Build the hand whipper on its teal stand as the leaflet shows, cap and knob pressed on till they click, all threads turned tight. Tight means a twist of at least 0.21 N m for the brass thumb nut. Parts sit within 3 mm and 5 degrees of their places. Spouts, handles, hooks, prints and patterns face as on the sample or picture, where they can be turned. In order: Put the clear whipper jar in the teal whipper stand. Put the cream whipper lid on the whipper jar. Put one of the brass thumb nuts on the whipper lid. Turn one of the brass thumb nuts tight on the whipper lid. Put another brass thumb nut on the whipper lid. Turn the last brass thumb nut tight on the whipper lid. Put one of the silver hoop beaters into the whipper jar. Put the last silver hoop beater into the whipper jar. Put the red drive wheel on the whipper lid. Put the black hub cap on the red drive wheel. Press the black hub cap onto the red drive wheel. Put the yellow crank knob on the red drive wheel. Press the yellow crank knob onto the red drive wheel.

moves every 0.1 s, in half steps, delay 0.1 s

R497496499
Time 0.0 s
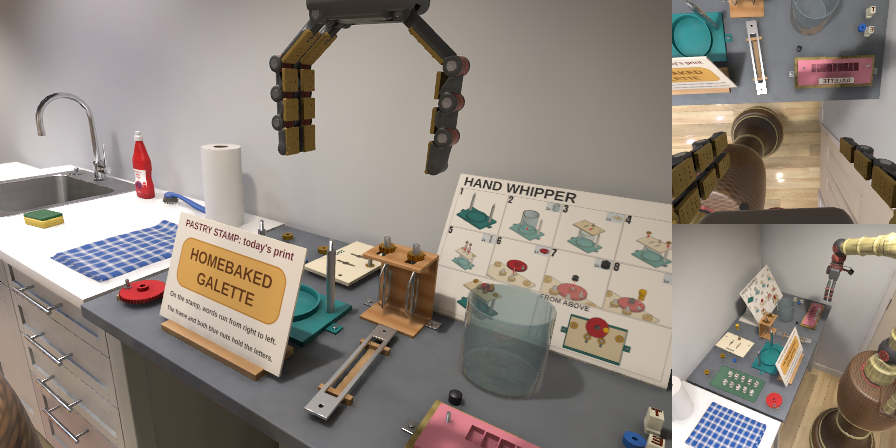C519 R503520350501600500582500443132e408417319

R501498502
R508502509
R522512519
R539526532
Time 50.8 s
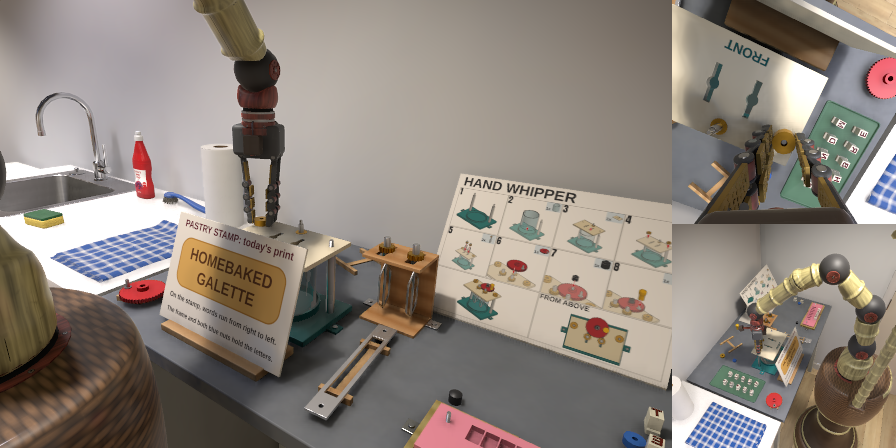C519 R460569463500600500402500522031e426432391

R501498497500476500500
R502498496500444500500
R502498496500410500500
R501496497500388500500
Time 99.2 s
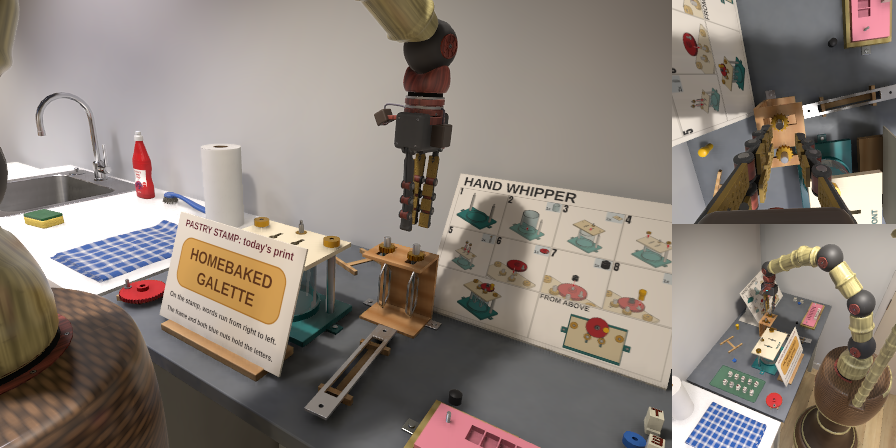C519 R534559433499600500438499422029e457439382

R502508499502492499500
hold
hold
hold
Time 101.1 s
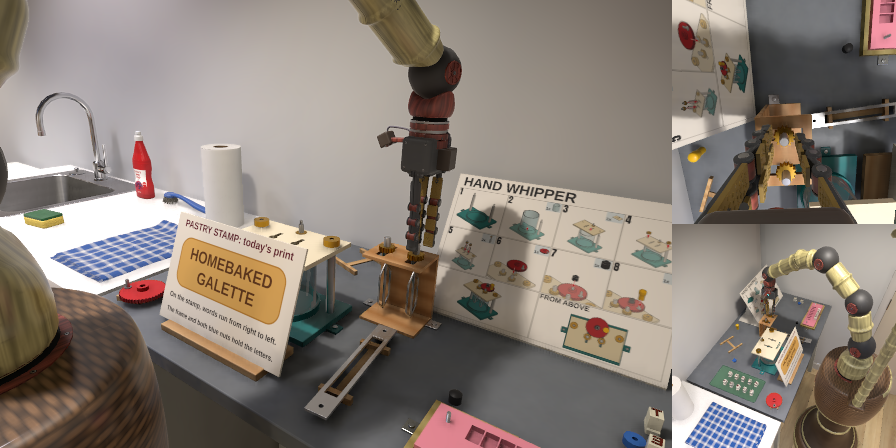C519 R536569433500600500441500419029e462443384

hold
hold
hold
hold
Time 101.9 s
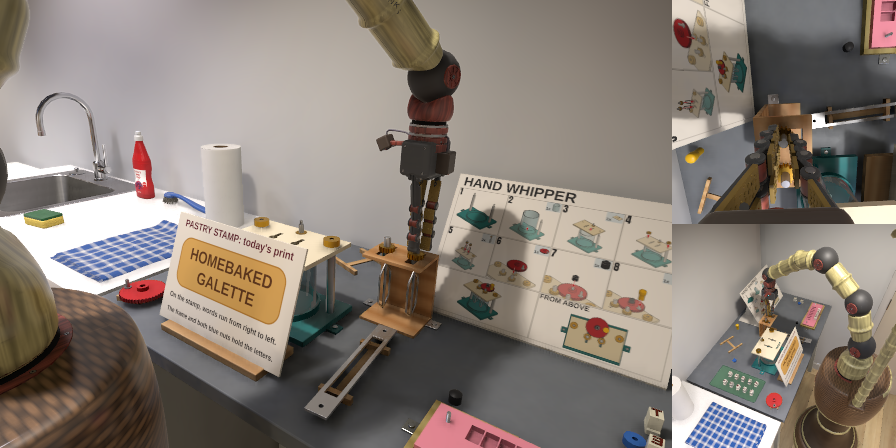C519 R535568433500600500442500419012e462443383

R497422499
R497396499
R497384499
R500384500
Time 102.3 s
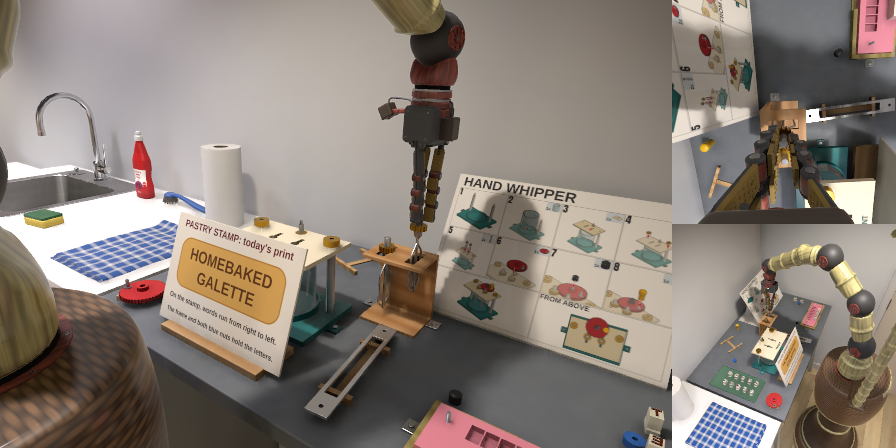C519 R535550433500600500442500419011e456437380

R498398501
R494410502
R482416502
R455416504
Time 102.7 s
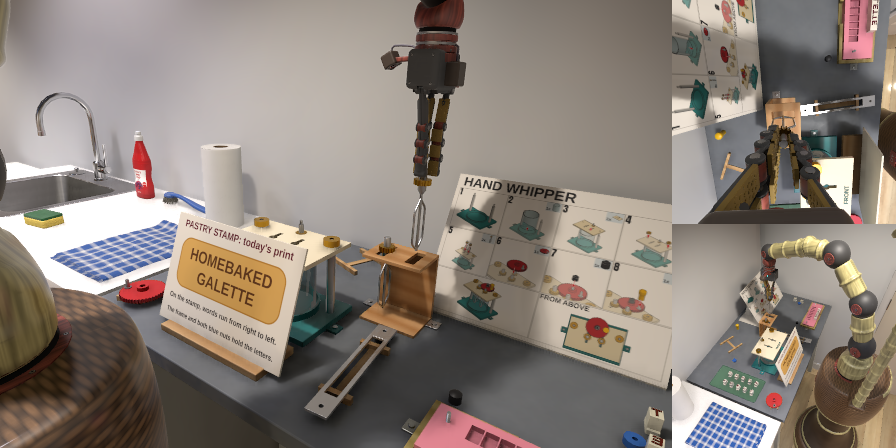C519 R534532433500600500442500419011e451432377

R424420509
R394438512
R376460514500500500500
R368490515
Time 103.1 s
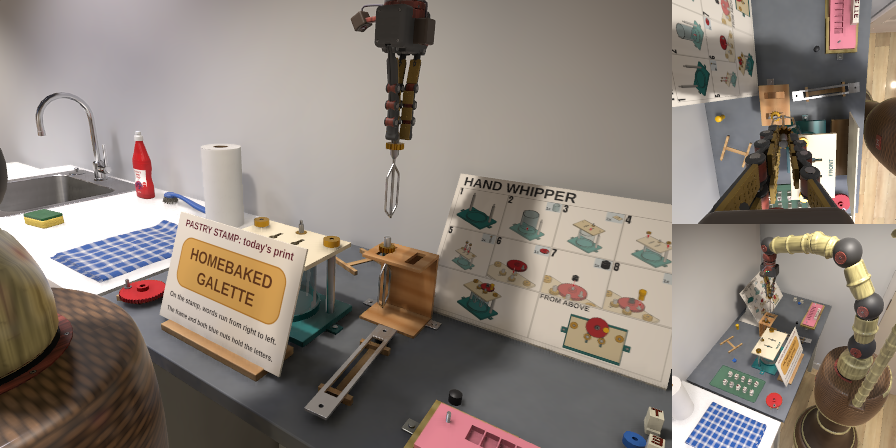C519 R516520435501600500442501419011e436424371

R369510517
R373530516
R382538515
R400546510
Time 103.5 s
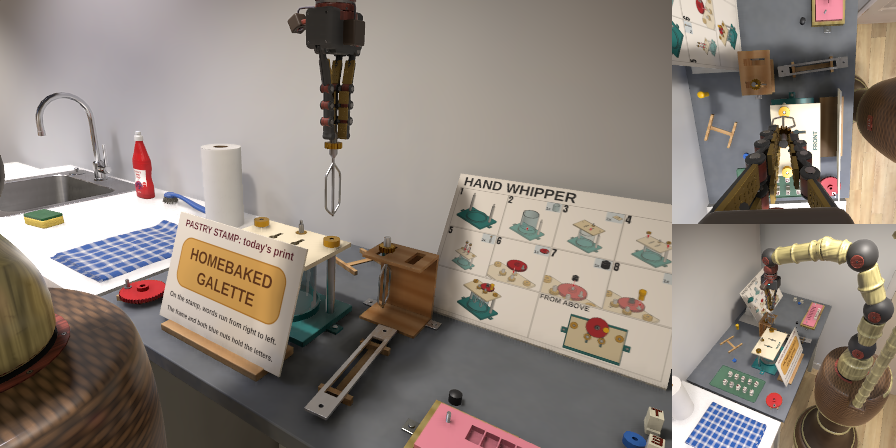C519 R493523438501600500442500419011e426421367

R425546508
R455540502
R478528500
hold
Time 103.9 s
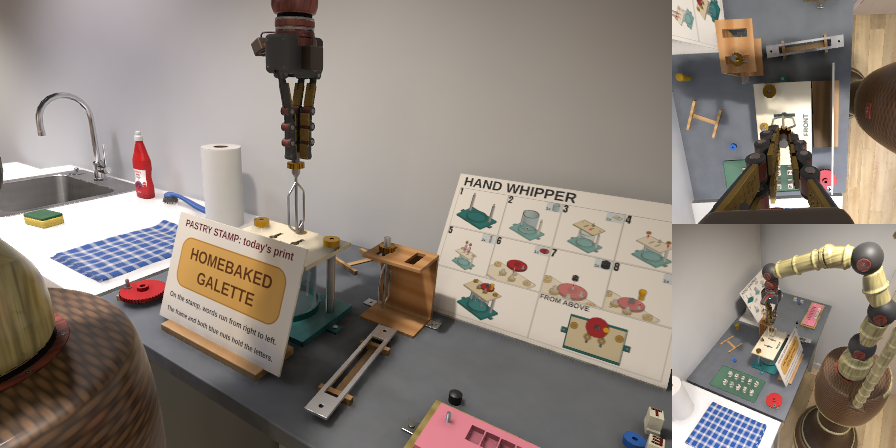C519 R479533440500600500441500419011e420420366

R501502497
hold
hold
hold
hold
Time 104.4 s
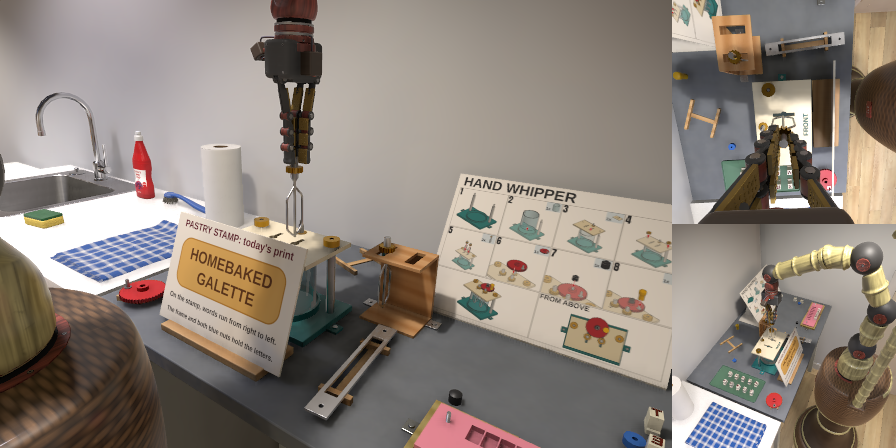C519 R479533440500600500441500419011e421421366

hold
R502498496
hold
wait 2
R501502494500498500500
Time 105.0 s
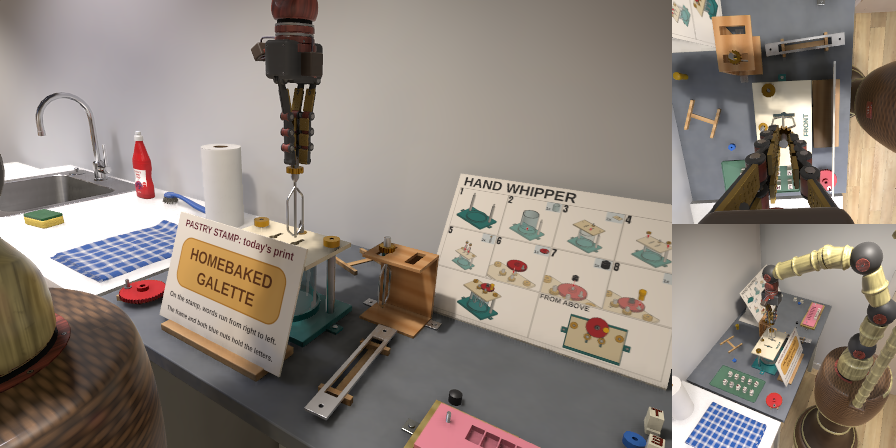C519 R480534440500600500441500419011e421421366

R500508493
R500516493
R499518496
R499520496
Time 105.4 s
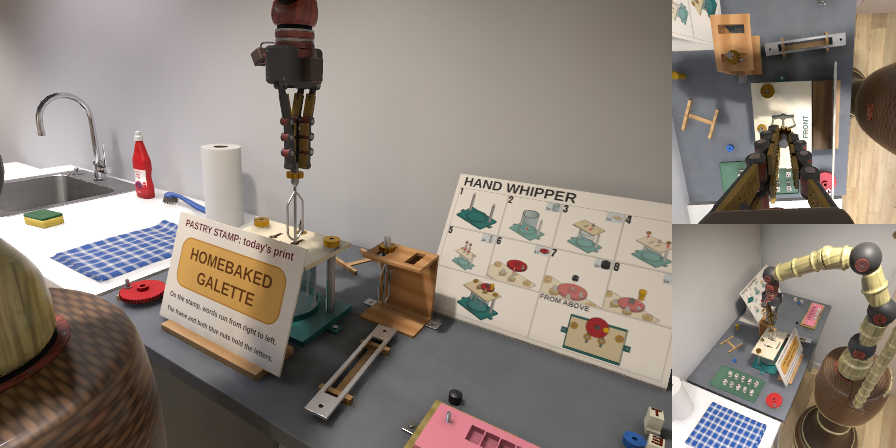C519 R480537440500600500442500418011e421421367

R501518497
R499520496
R501522497
R499532498
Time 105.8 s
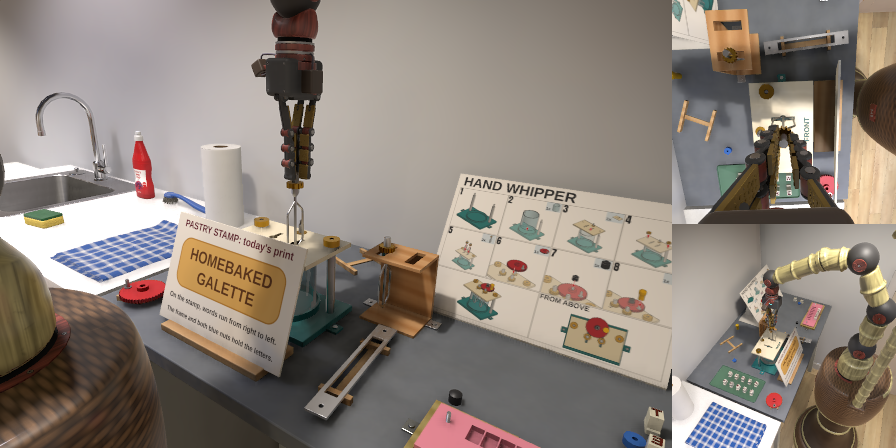C519 R480542440500600500442500418011e423422368

R499544498
R498558497
R499566496
R499568496
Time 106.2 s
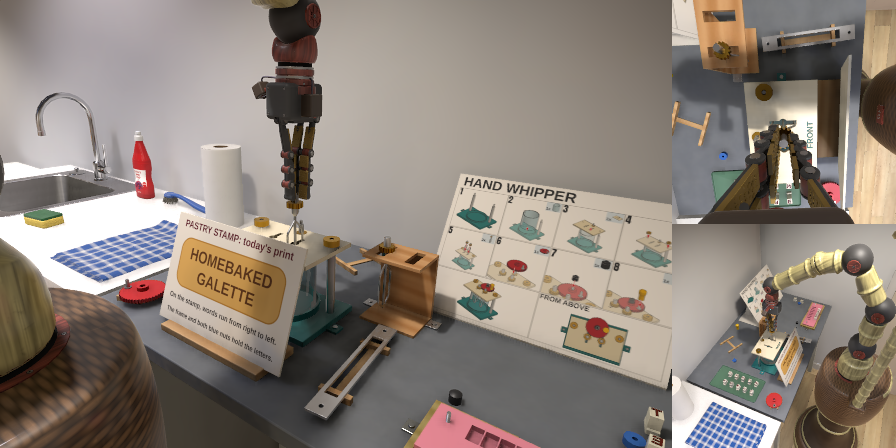C519 R480553440500600500442500418011e426425373

R499564496
R499554496
R501538497
R499524496
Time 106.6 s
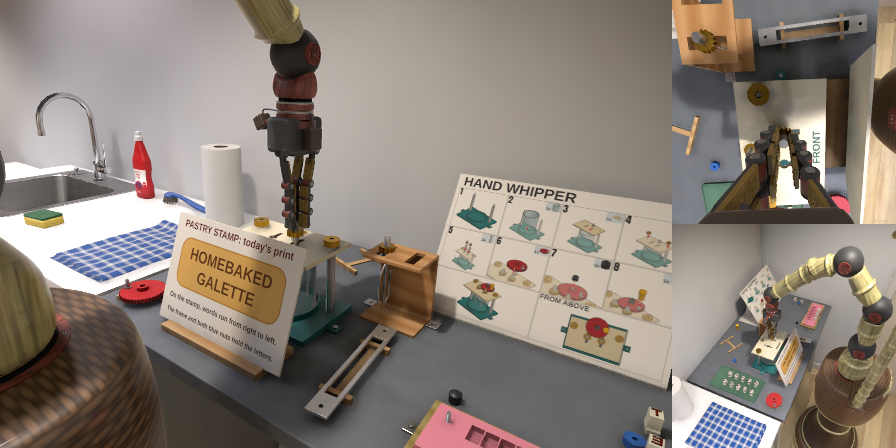C519 R480565440500600500442500418011e430428378

R499514496
R501504497
hold
hold
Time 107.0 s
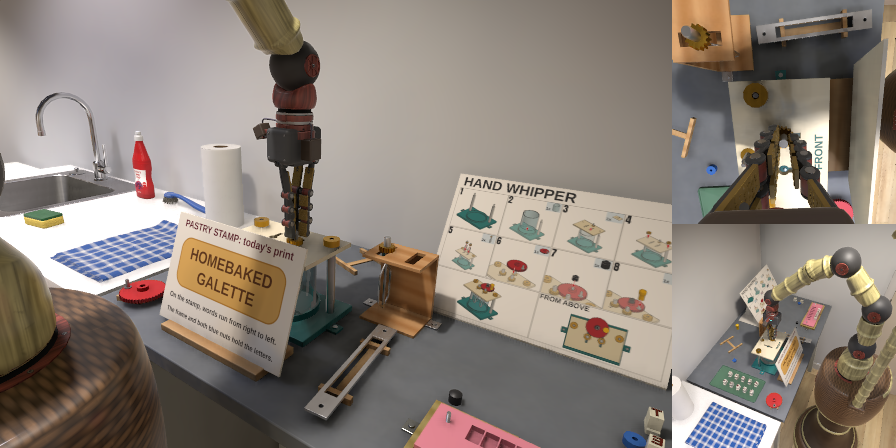C519 R480567440500600500442500418011e431429378

R501498497500500500516
hold
hold
hold
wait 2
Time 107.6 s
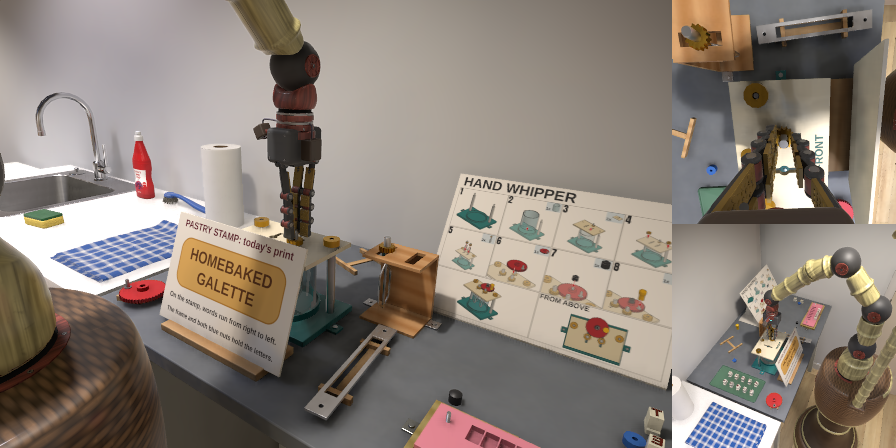C519 R480567440500600500442500418026e431429379

hold
hold
R499486498
R501474497
R508456497
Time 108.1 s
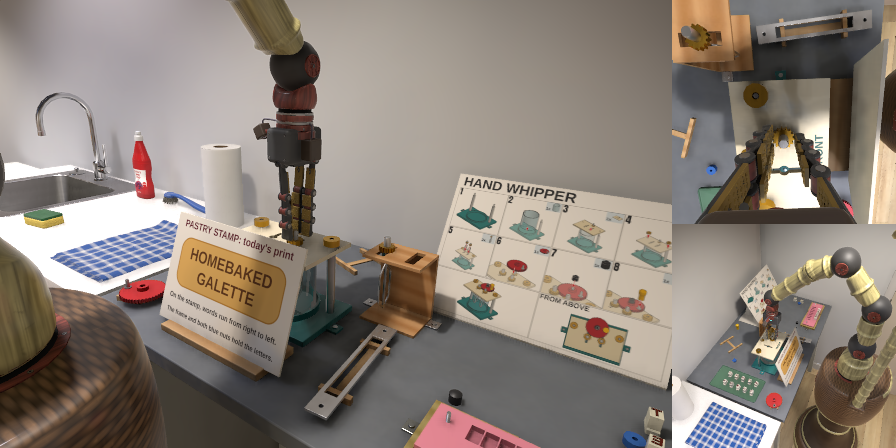C519 R480566440500600500442500418028e430428378

R521448498
R549450501
R578462500
R604478504
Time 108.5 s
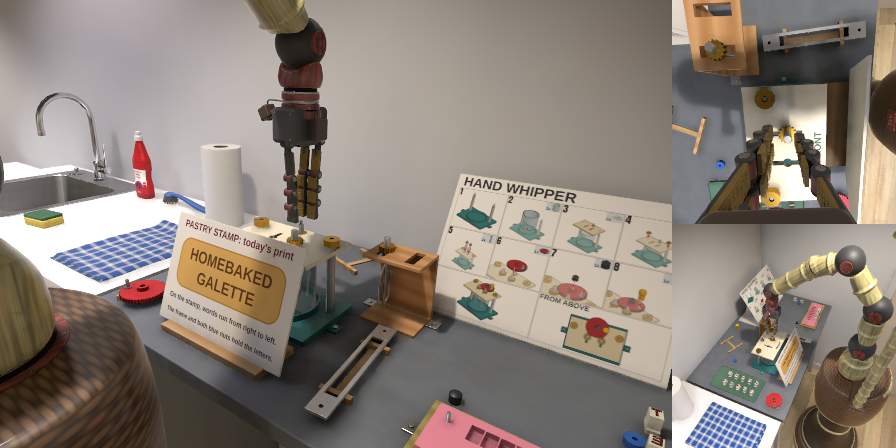C519 R486557440500600500442500418028e432427376

R619492504
R622504504
R615510501
R595516501
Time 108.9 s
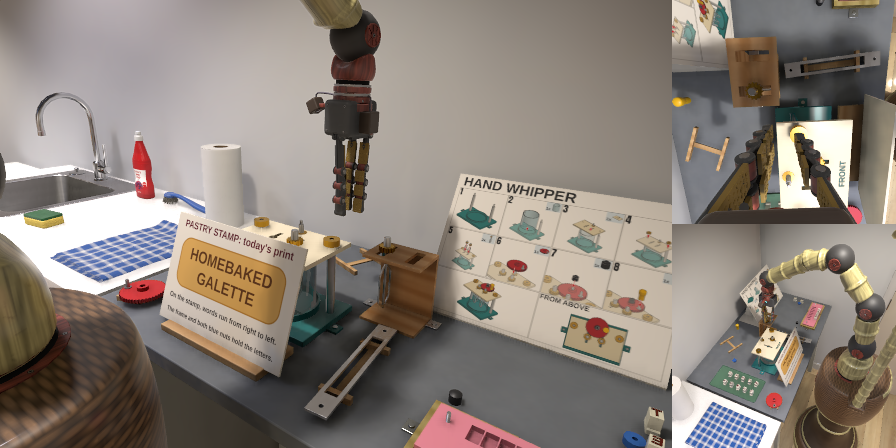C519 R509556441499600500442499418028e446433382

R572520499
R540522499
R519518499
hold
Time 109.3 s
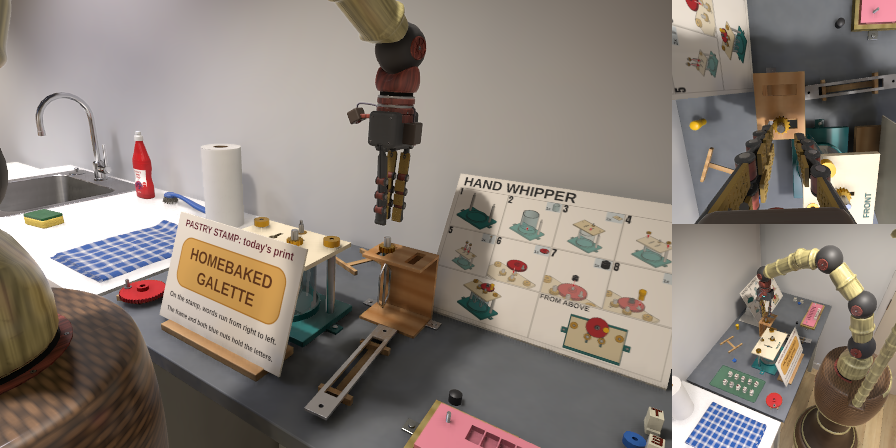C519 R523561441499600500442499418028e453438385

R497500499
hold
hold
hold
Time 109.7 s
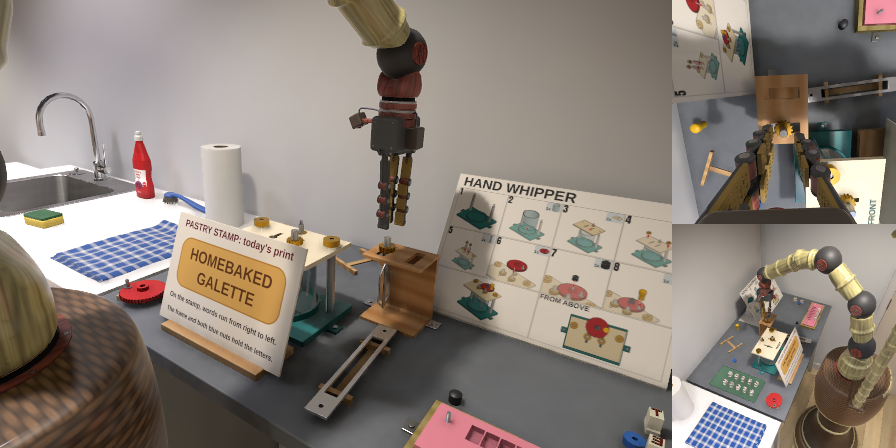C519 R523561442500600500442500418028e453439385

hold
hold
R496496501
hold
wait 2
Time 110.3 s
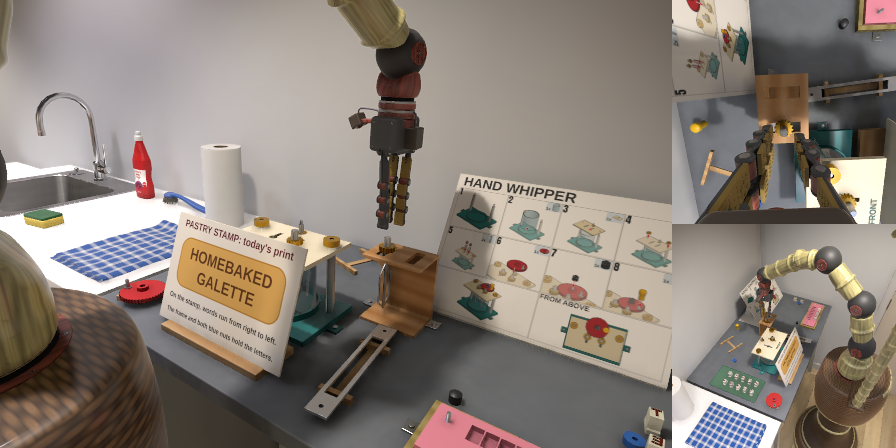C519 R523561442500600500442500418028e453439385

R498504497
R499512496
R499524496
R501528497
